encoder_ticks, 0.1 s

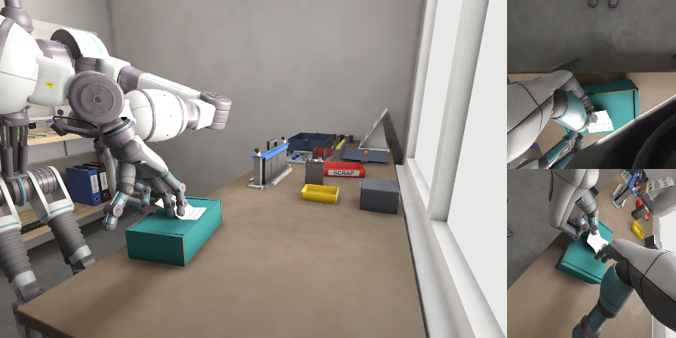R joints 123 39 -114 106 98 -46 -39, 674 -62 117, 22 -21 -95, -10 97 -24, 119, tips 21 -29 142, 30 142 145, 6 146 144. L joints 93 30 -89 124 44 -104 -48, 591 56 108, 74 51 -44, 26 40 88, 0, tips 21 -51 152, 25 -66 154, 9 -55 80. Torso joints 472. Base. Camera 1136 -409 364, -50 83 -26, 86 52 0
3449,2493,752,3257,3158,1529,1606,119,21,-29,142,30,142,145,6,146,144,3109,2385,1038,3464,2551,869,1498,0,21,-51,152,25,-66,154,9,-55,80,472,0,0,2048

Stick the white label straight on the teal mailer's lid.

3432,2500,747,3253,3146,1535,1598,119,21,-29,142,30,145,144,6,146,144,3108,2385,1038,3463,2552,869,1498,0,23,-64,148,27,-52,149,9,-56,78,472,0,0,2048
